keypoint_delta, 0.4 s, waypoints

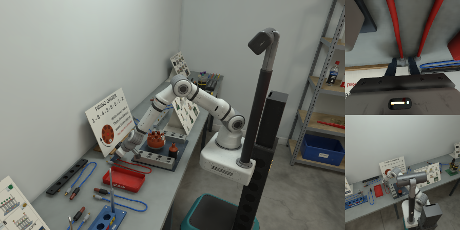R -289 901 1173, -59 79 19, -31 0 -95, 32. Base. Camera 1716, 3 45 89, 100 -6 0

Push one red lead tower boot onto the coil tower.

R499501500491500470510500529
